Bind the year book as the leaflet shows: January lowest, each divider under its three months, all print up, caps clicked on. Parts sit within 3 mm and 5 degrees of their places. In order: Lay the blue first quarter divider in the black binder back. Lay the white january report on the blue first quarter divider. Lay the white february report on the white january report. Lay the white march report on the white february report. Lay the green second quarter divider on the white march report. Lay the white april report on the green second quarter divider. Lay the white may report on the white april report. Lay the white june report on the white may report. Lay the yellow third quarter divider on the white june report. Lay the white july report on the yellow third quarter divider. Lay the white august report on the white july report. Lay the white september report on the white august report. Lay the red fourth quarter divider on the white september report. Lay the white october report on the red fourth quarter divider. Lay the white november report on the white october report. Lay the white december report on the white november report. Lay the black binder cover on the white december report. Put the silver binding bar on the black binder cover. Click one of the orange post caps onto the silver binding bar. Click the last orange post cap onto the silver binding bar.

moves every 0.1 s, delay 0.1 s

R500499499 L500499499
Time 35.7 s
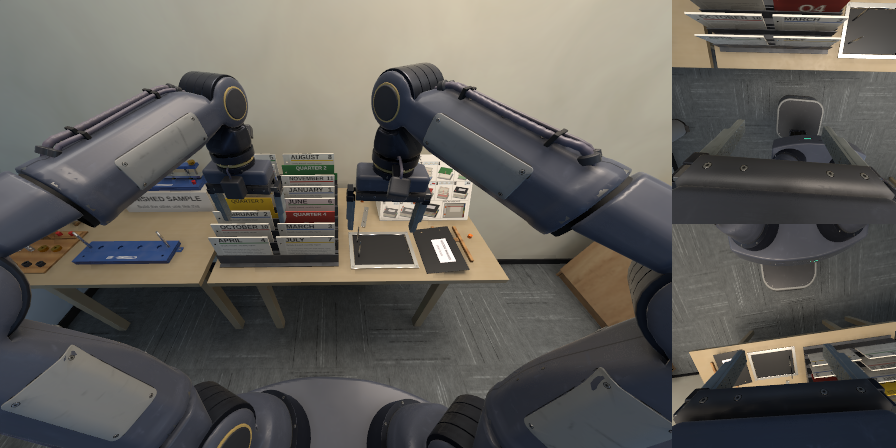C544 R526582332500600500400500506110e571537269 L460586343500600500600500494110e430539272

R500497499 L500497499
R500490499e500491500 L500490499e500491500
R500482498e500482500 L501482498e500482500
R500476498e500478500 L501476498e500478500
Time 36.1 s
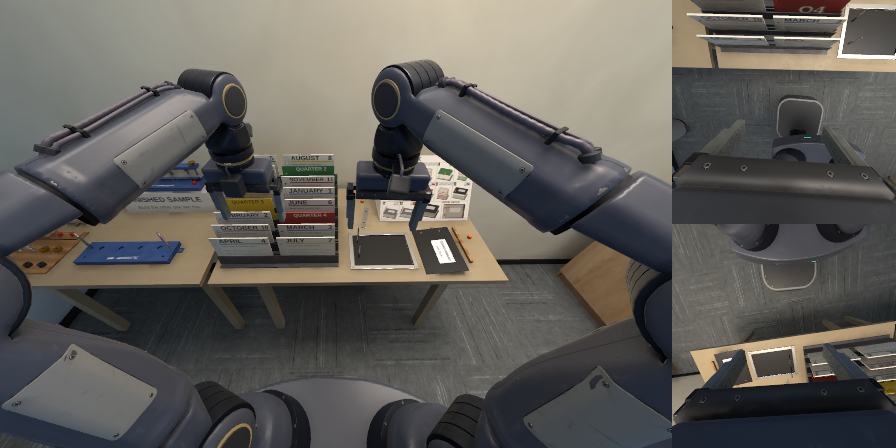C544 R526581332500600500400500506110e571539269 L460585343500600500600500494110e430540272

R501475499e499479501 L500475499e501479501
R501476499e499479501 L500476499e501479501
R500479499e500480500 L501478499e500480501
R500482499e500480500 L500482499e500480500
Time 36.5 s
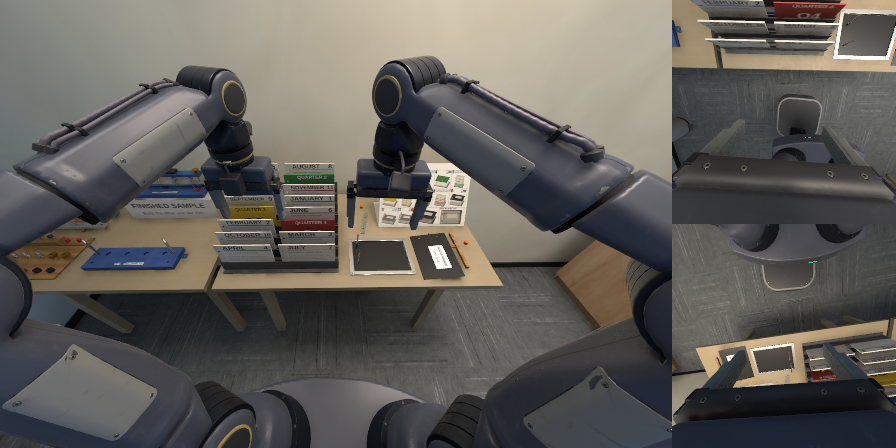C544 R526580332500600500400500506110e570538269 L460584343500600500600500493110e430540272

R500488499e501482500 L500488499e499482499
hold
hold
hold
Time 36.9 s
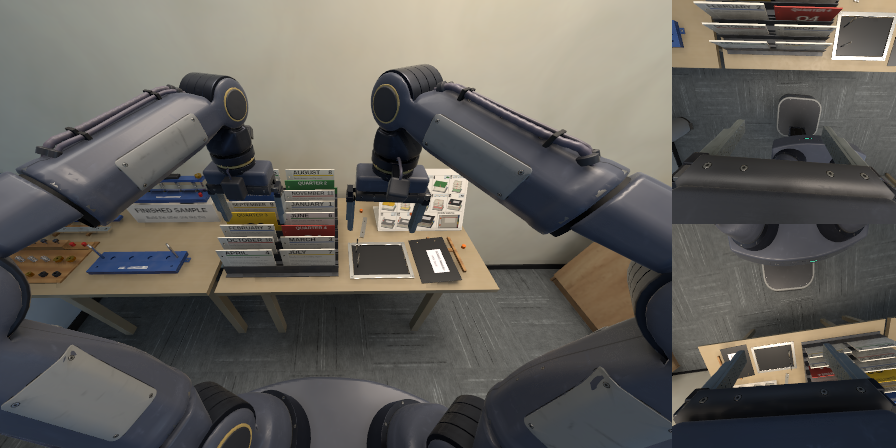C544 R526582332500600500400500507110e571537269 L460586343500600500600500494110e430538272

hold
hold
B502500500
B510501501
B522502503
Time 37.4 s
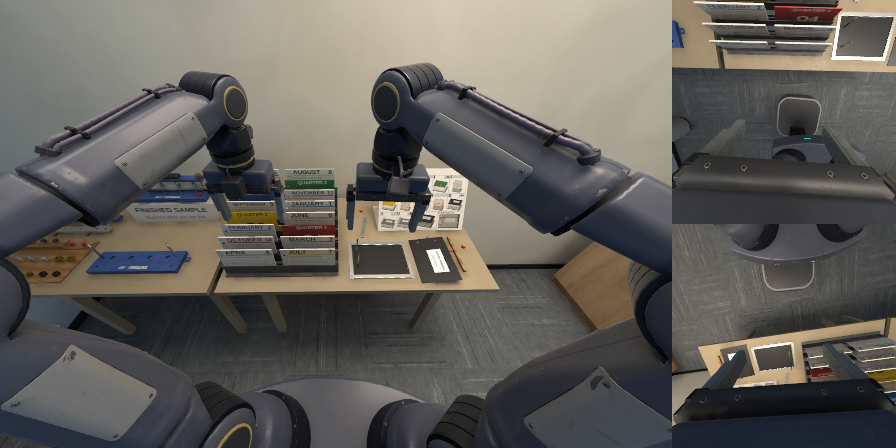C544 R526582332500600500400500506110e571537269 L460586343500600500600500494110e430539272

B534504505
B544505506
B553506507
B558506509
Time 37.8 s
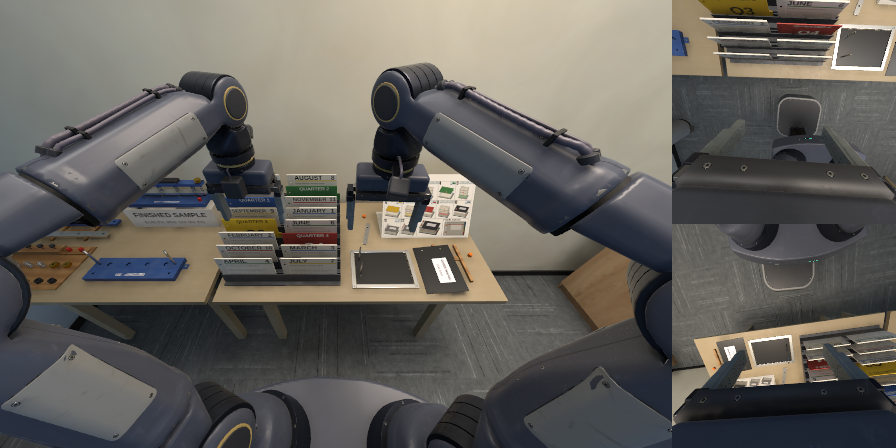C544 R526582332500600501400500506110e570537273 L460586343500600500600500494110e429539275

B563507509
B563507509
B562507509
B559507508
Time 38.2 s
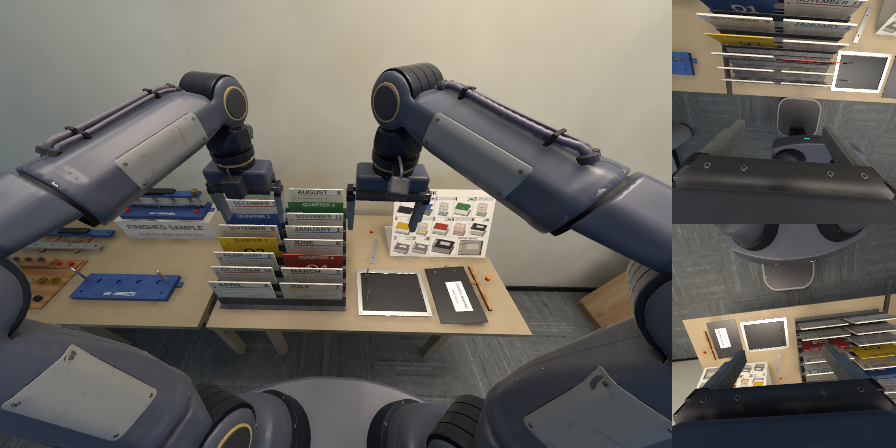C544 R526582332500600500400500507110e571537269 L460586343500600500600500494110e430539271

B553506507
B546505507
B534503505
B524502503
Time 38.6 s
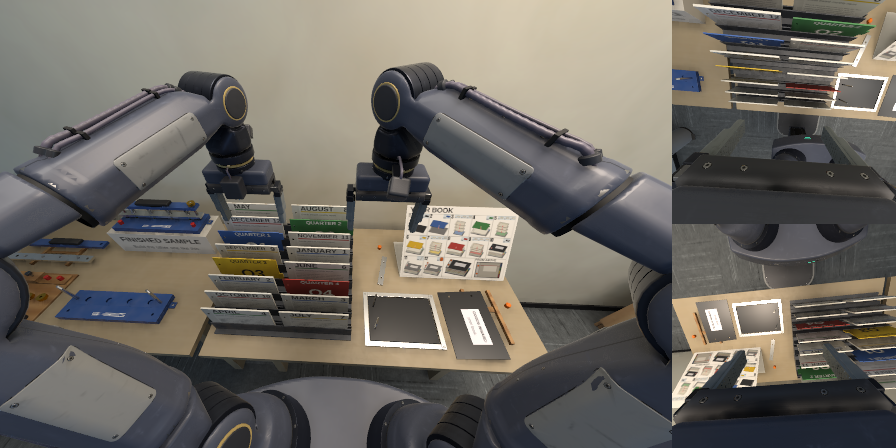C545 R526582331500600500400500507110e571537268 L460586342500600500600500494110e430539270

B511501502
hold
hold
hold
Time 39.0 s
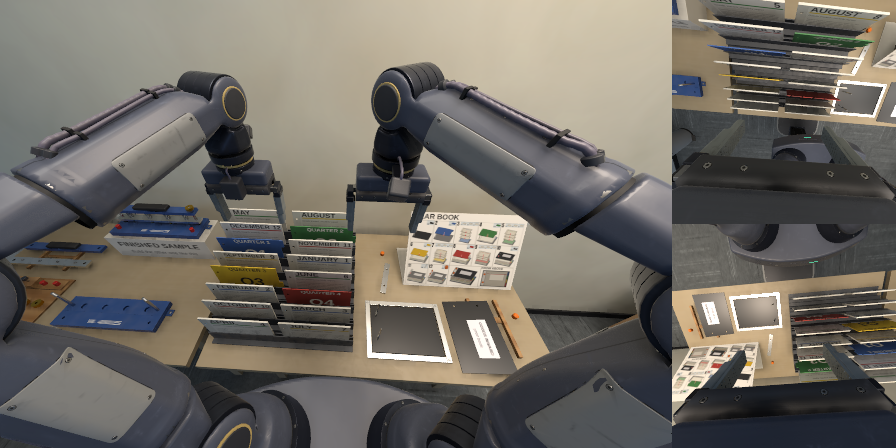C544 R526582331500600500400500506110e571537268 L460586342500600500600500494110e429539270

hold
hold
hold
hold
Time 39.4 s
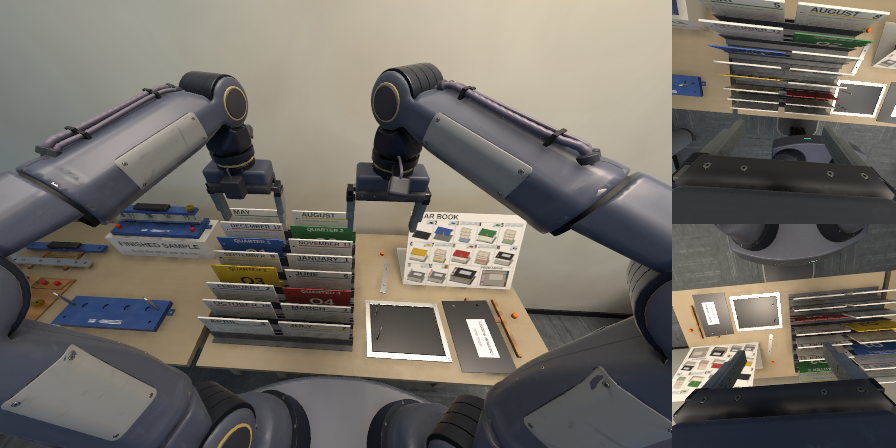C544 R526582332500600500400500506110e571537269 L460586343500600500600500494110e430539272

hold
hold
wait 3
R504506498496504503460 L498503502500504500460
R507512497492508506460 L495506506500509500460
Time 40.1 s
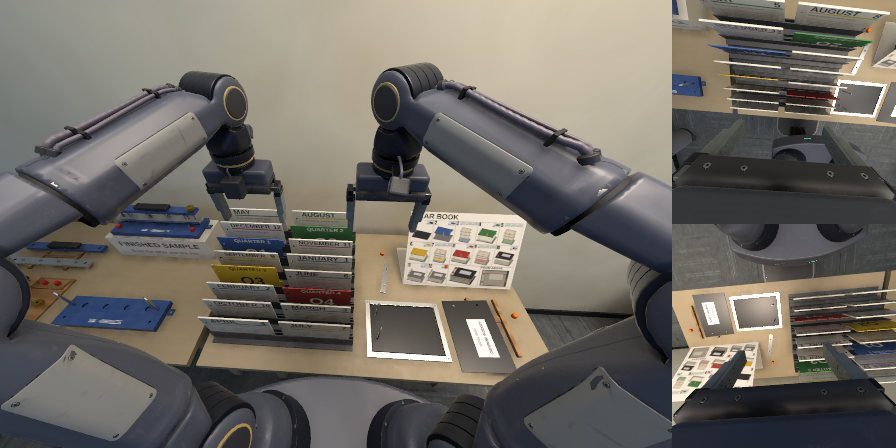C544 R526582332500600500400500506110e571537269 L460586343500600500600500494110e430539272

R509515497490511508460 L493509509500512500460
R510517497489512509460 L492510509500513500500
R510517497489512509460 L491510509500513500500
R510516497489512509460 L491510509501513500460
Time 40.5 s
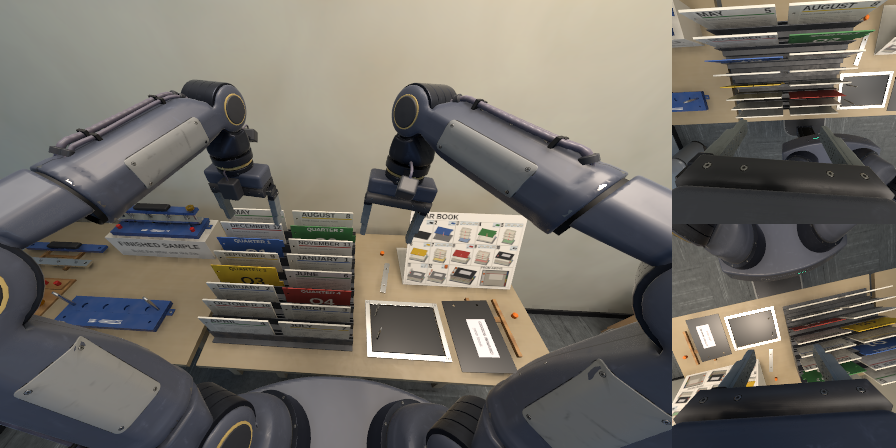C544 R529587331490599489402492520082e573538270 L458589346500600499598500480104e430539274

R510516497488512509468 L491511510501514500460
R509516497488512509500 L492510510500514500460
R509516498489512509500 L491510510500514500464
R510516498489512509500 L491510510500514500500
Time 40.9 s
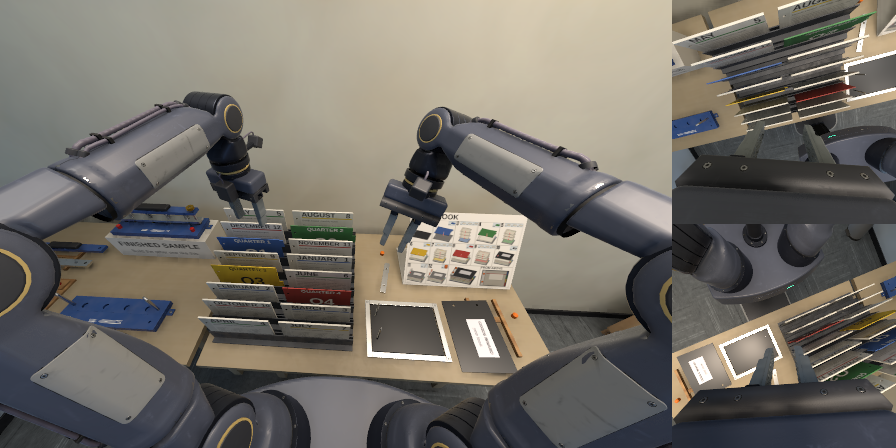C544 R533596330471592474410483541028e575539271 L453594351500600500591500458048e430540277

R509515497488512509500 L492510509501514500500
R509515498488512509500 L492510509501513500500
R509516498489512509500 L491511509500514500500
R510516499489512509500 L491511510500514501500
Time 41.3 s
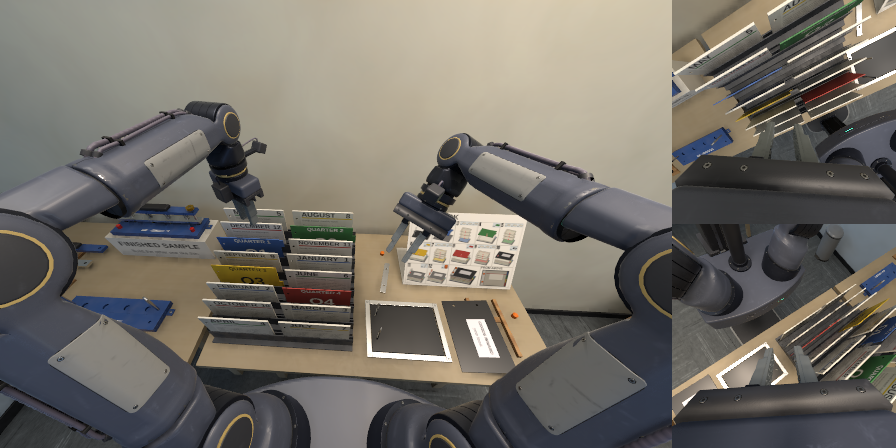C544 R537603330453581466422481560028e577540274 L449599356500600500580500440026e430540280

R510515499489512509500 L491510510501513501500
R509514499489512509500 L492510510501513500500
R509514499489512509500 L491509509500514500500
R510515500488512509500 L491510509500514500500
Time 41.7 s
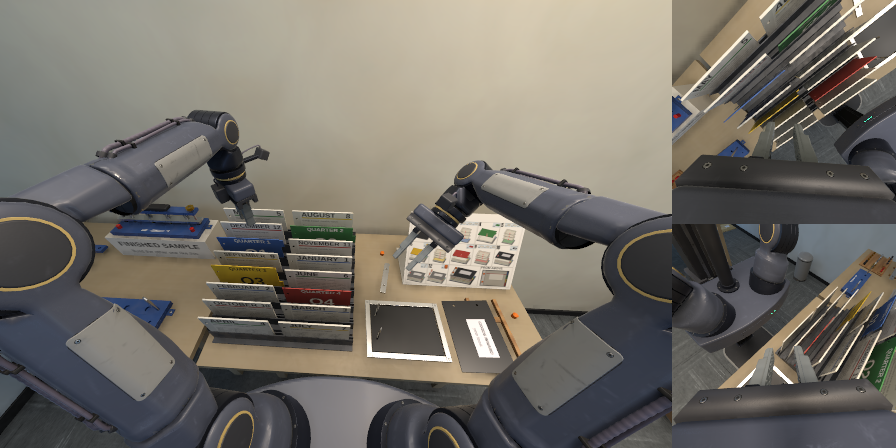C544 R541610330436567463438482576028e580542278 L446604361500600500565500424026e430542284

R510515500488512509500 L491511510500514500500
R510515500489512509500 L491510510500513500500
R509514500489511509500 L492510509501513500500
R510515500489512509500 L491510509501514500500
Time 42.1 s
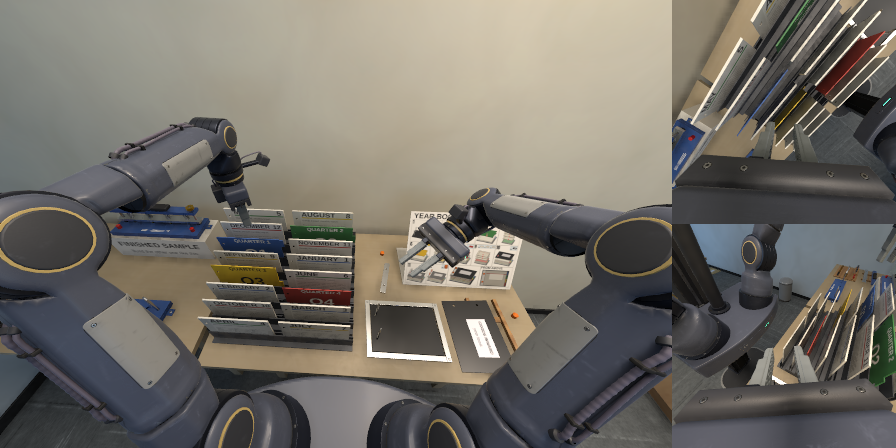C544 R546617330421551466455489589028e583546283 L442609366500600499548499412026e429544289

R510515500489512509500 L491510510500514500500
R510514501489512509500 L492510510500514500500
R511515502488512509500 L491510510500514500500
R511515502489511509500 L491510509500513500500
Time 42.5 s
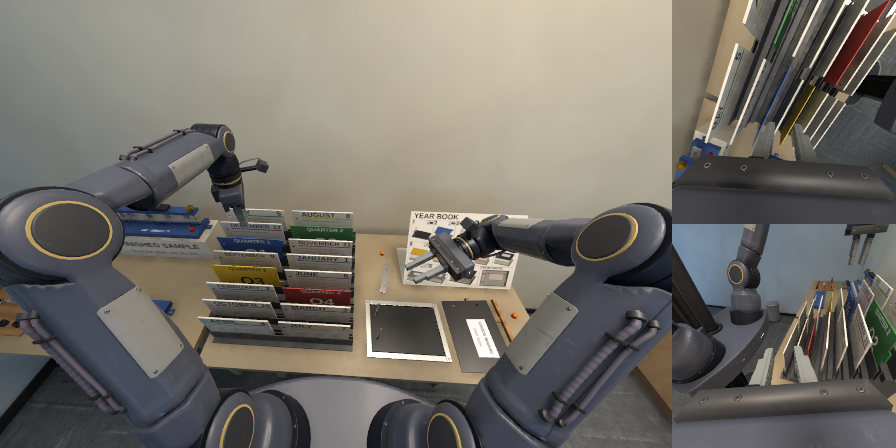C544 R550623331409533475473500596028e588551290 L438614371500600500528500404026e428546293

R510514501489511509500 L491510509501513500500
R511514501488512508500 L491512509501514500500
R511515502489512508500 L492515509500513500500
R511515502489512509500 L492521510500513500500
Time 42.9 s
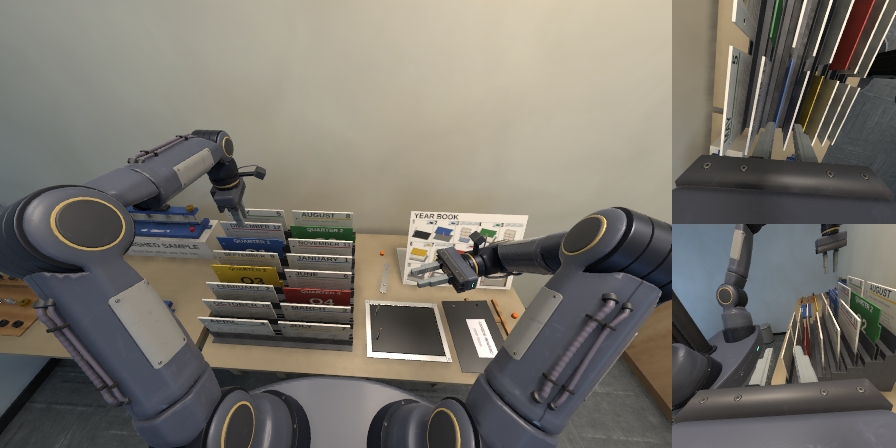C544 R554629332403519485487513598028e593558296 L435618375500600500510500401026e427549297

R511514502488512509500 L494528507501509500500
R508512502489512509500 L496533502501505500500
R496500501493508506500 L498529500
R485489501496504503500 L499521499
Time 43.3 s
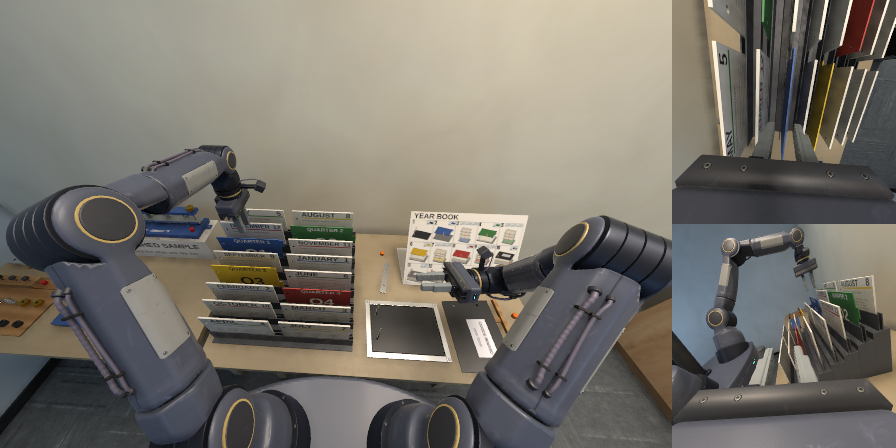C544 R559636333400502503504531595028e599566300 L432631378500600500493500400026e425552302

R487489500 L499511499
hold
R500499499
hold
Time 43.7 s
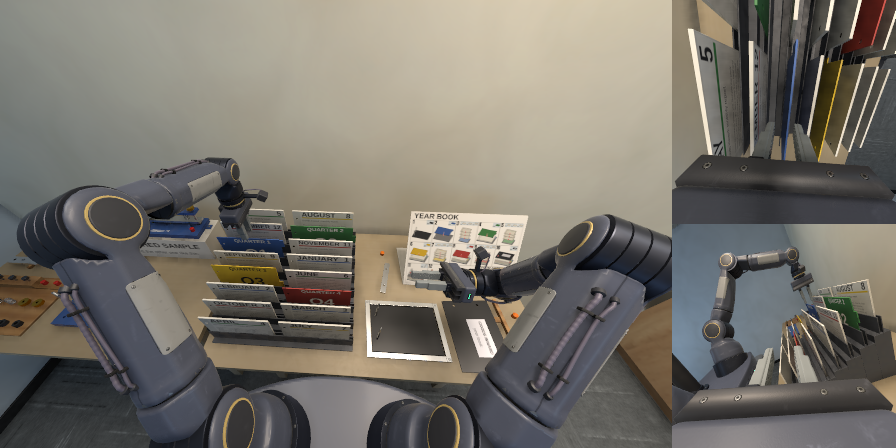C544 R555633334400500507506534594028e598563299 L432637379500600500493500400026e425554304

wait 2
L500499498
R500498499 L500498498
hold
R499499498
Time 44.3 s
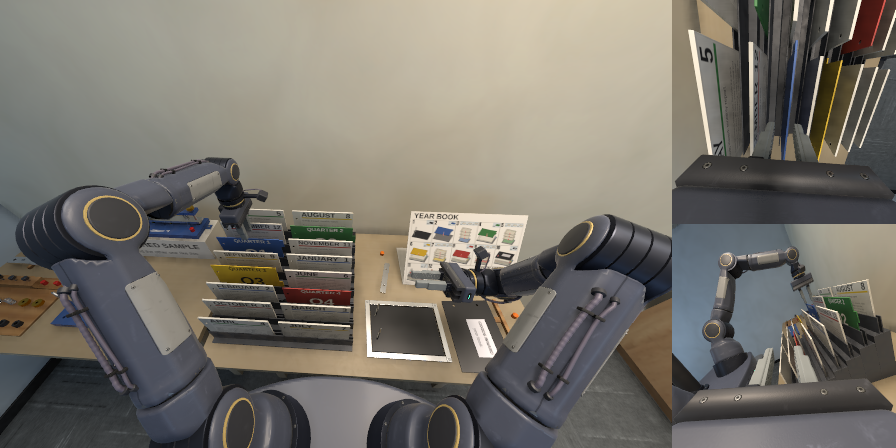C544 R555633334400500507506534594028e598563298 L431637378500600500493500400026e425553304

hold
R500500499
L500504498
L500511498
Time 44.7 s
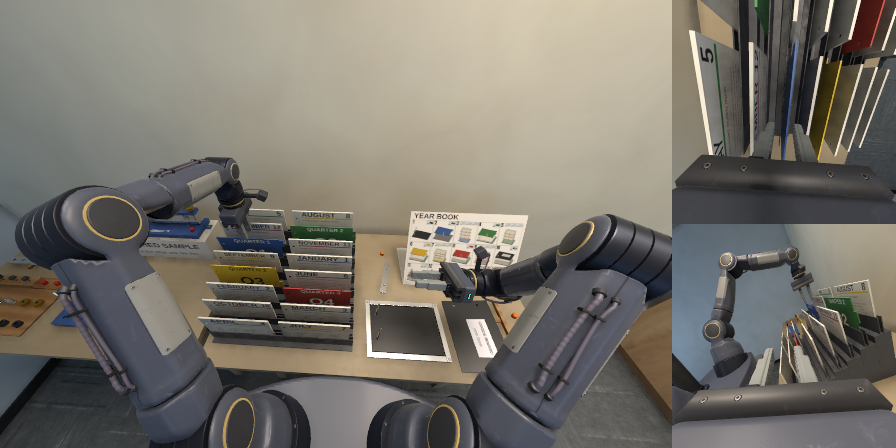C544 R555633334400500507506534594028e597563298 L432636378500600500493500400026e425553304

L499516499
L499517500
L500517499
L500517498
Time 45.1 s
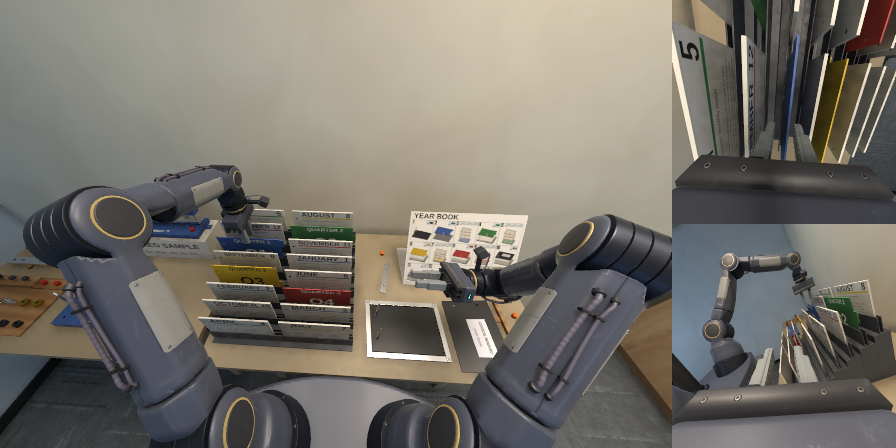C544 R555633334400500507506534594028e598563298 L431643378500600500493500400026e424555305

L500513499
hold
L500500499
L500499499500500500474
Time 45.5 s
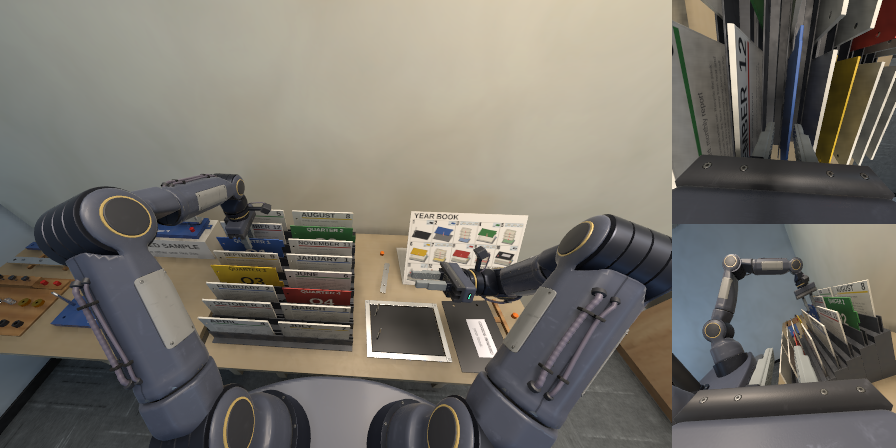C544 R555633334400500507506534594028e598563298 L431648378500600500493500400026e424556307

hold
hold
hold
hold
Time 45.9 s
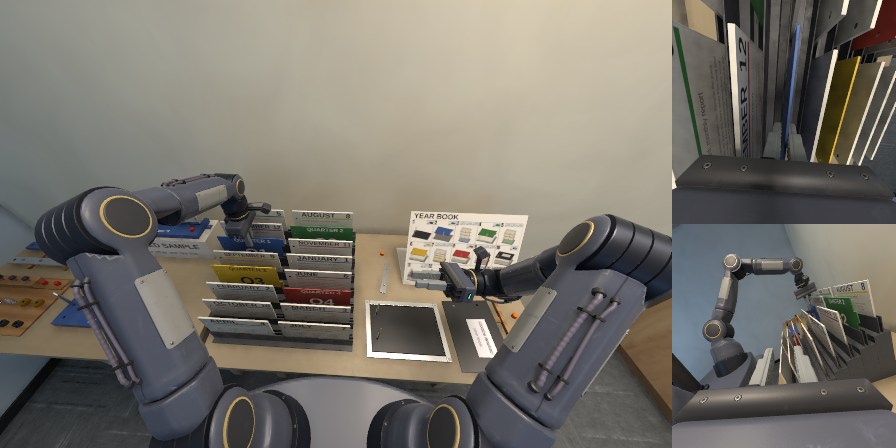C544 R555633334400500507506534594028e597563298 L431648378500600500493500400003e424556307

hold
L500497499
L500483499
L500467498
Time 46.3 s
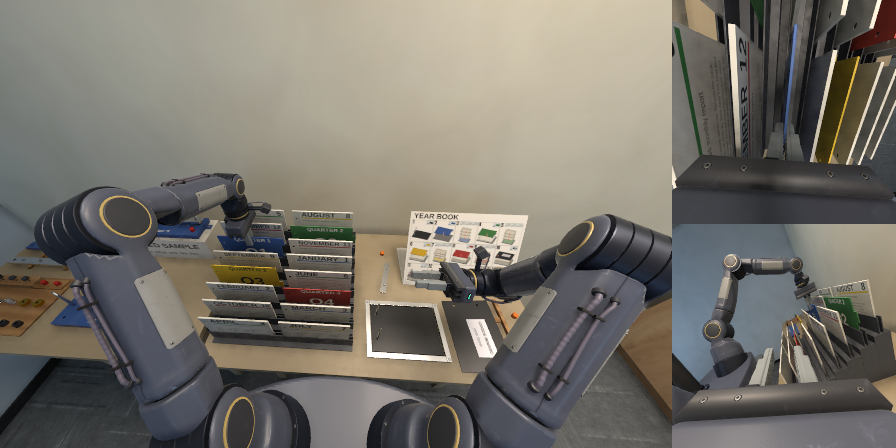C544 R555633334400500507506534594028e598563298 L432647378500600500493500400003e424556307

L500456495501500500500
L499450493503500500500
L499449491504500500500
L500449489504500500500
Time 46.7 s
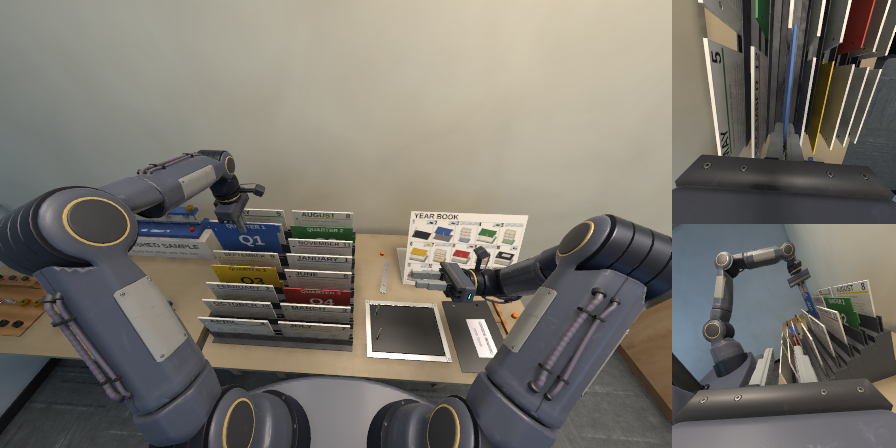C544 R555633334400500507506534594028e597563298 L431628377500600503493503400003e424551300

L502448489504500500500
L507454488
L523470484499500500500
L537486482497500500500
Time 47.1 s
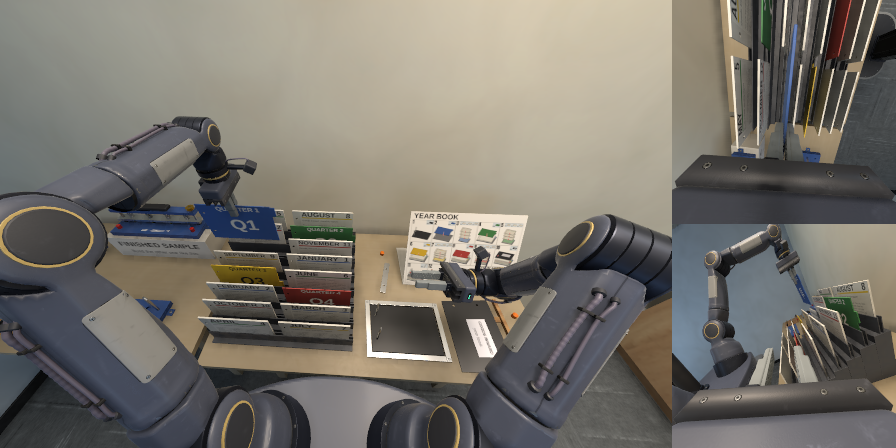C544 R555633334400500507506534594028e598563299 L434607372500600508493508401003e425545290

L546499482495500500500
L548507482493500500500
L547510482493500500500
L548510482493500500500
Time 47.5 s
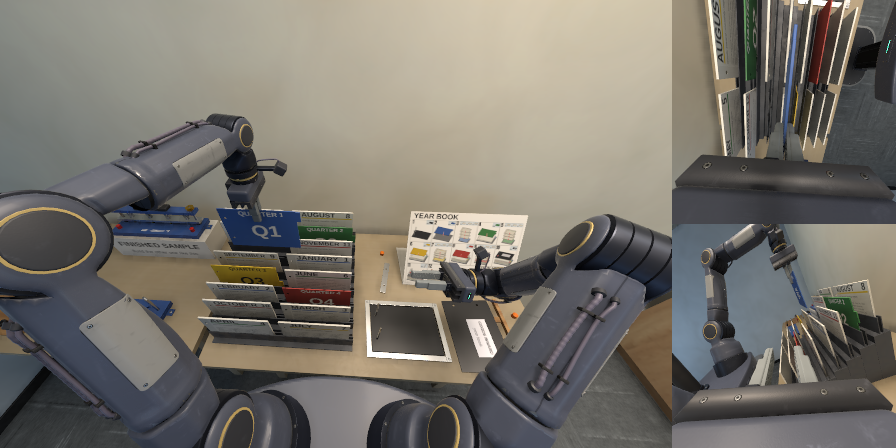C544 R555633334400500507506534594028e597563298 L454607364500600499493499400003e429544289

L549510482493500500500
L548510482493500500500
L548510482493500500500
L548510482493500500500
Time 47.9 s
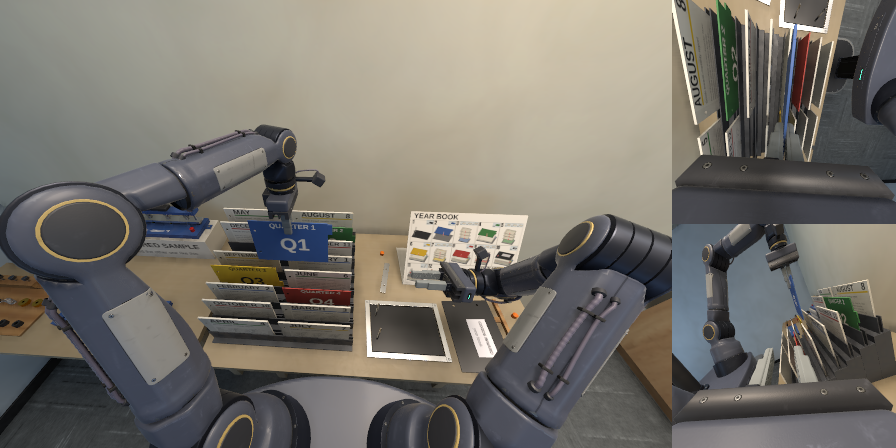C544 R555633334400500507506534594028e597563298 L475612356499599489494489401003e435544294

L548510482493500500500
L547511482493500500500
L548511482493500500500
L547511483494500500500
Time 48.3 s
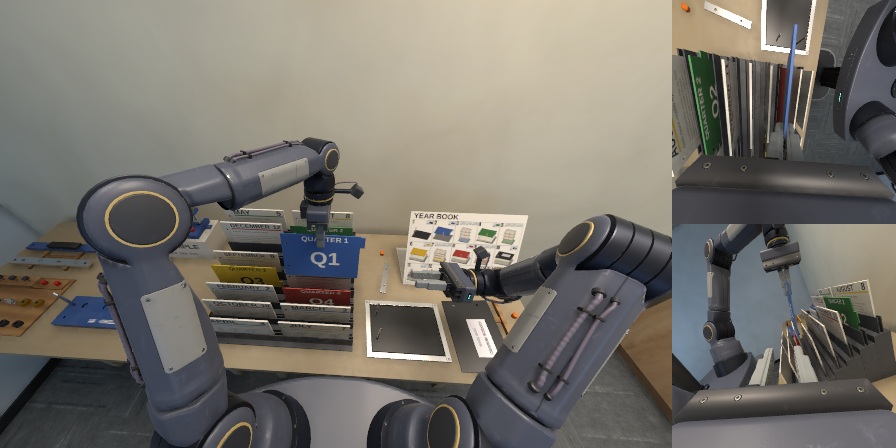C544 R555633334400500507506534594028e597563298 L496617349498598478494478403003e445547302

L546511483494500500500
L545511483493500499500
L539509484494500499500
L529507488496500500500
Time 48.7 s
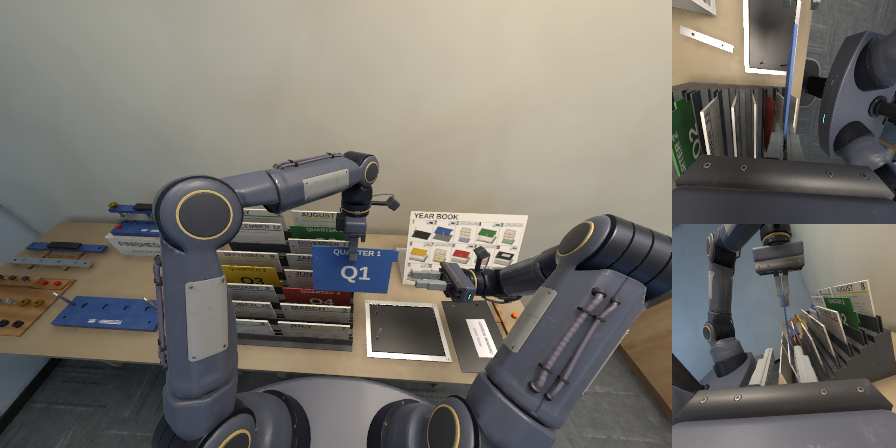C544 R555633334400500507506534594028e597563298 L516622341498595468494468405003e457551309

L515503493
L504500497
hold
hold
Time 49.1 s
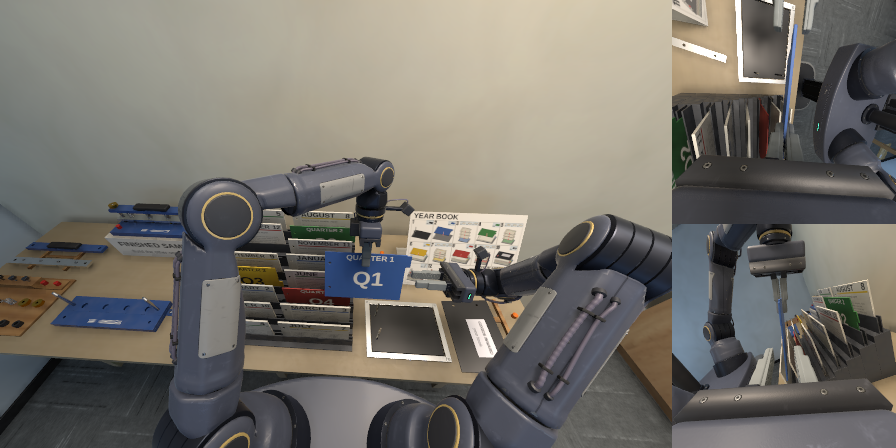C544 R555633334400500507506534594028e597563298 L523624339497594466494466406003e463554312

R499499499
hold
L498500500
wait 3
R489500499
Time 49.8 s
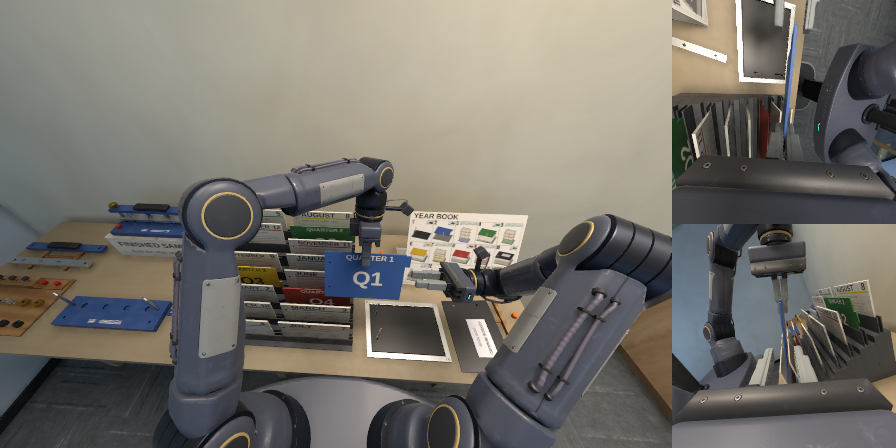C544 R555633334400500507506534594028e597563298 L522624339498594466494466406003e463554312

R479500499
R474499500 L498499499
R474499501
R476499500
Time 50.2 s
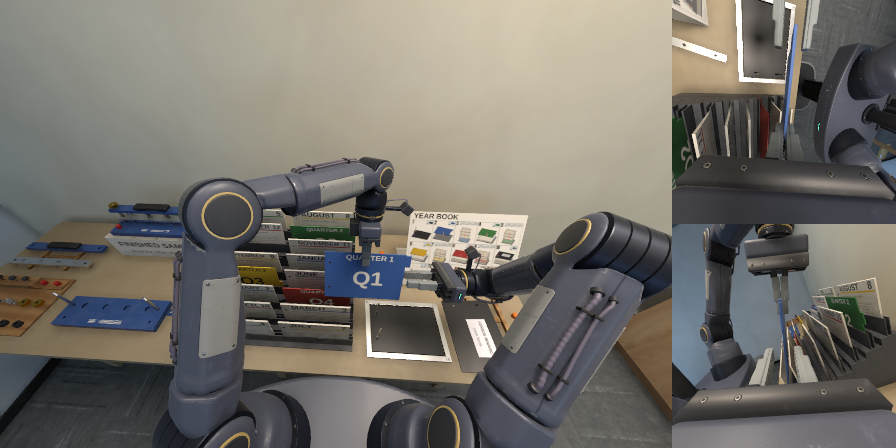C544 R548633334400500507506534594028e595562299 L522624339497594466494466406003e463554312

R479499500
R486499499
hold
hold
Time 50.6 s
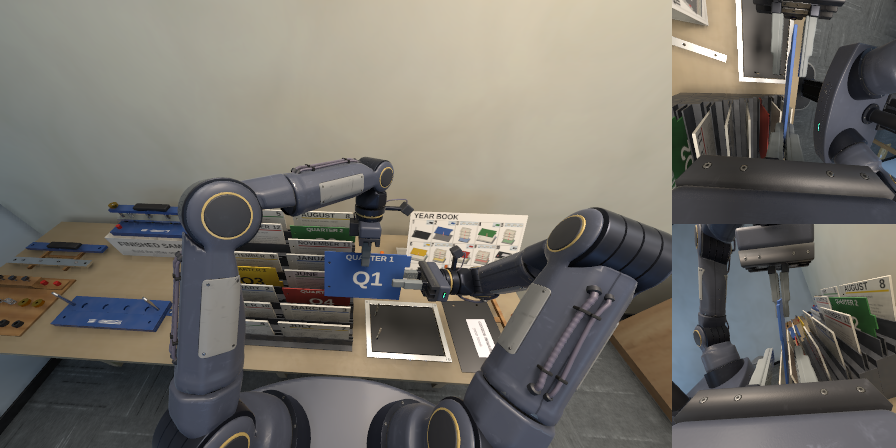C544 R540633334400500507506534594028e593561300 L522624339498594466494466406003e463554312

R500499499500500500472
hold
hold
R499500499
hold
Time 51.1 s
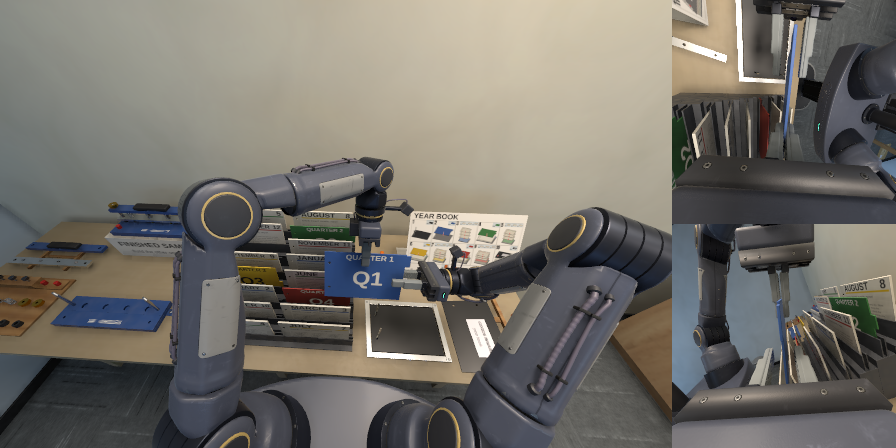C544 R540633334400500507506534594023e593561300 L522624339498594466494466406003e463554312

hold
L499500499500500500524
hold
hold
hold
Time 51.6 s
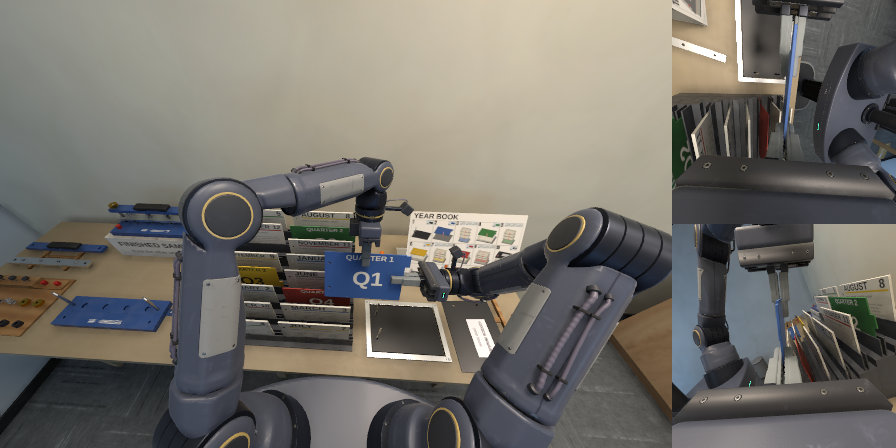C544 R540633334400500507506534594002e593561300 L522624339497594466494466406003e463554312

hold
hold
hold
hold
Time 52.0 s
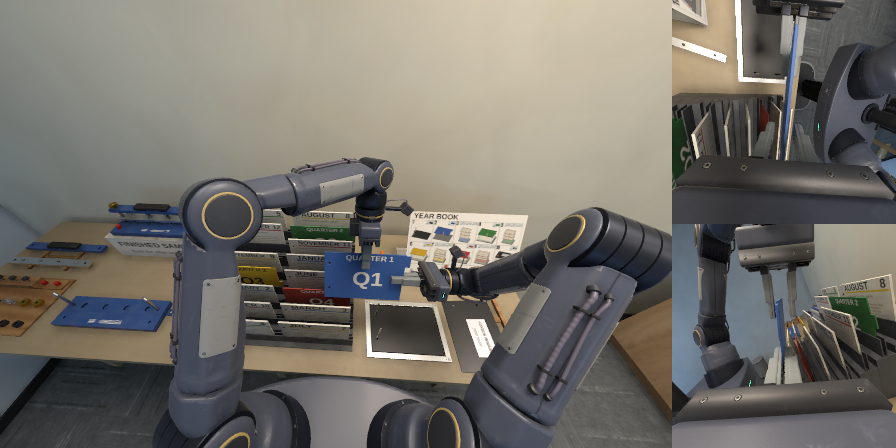C544 R540633334400500507506534594002e593561300 L522624339497594466494466406027e463554312

R500501498 L499497500
R504511494497501500500 L498486505
R511520490493501500500 L495477510501500500500
R521519490488501499500e506512508 L483486518506500499500
R529513491484501498500e505507503 L468503523510500499500
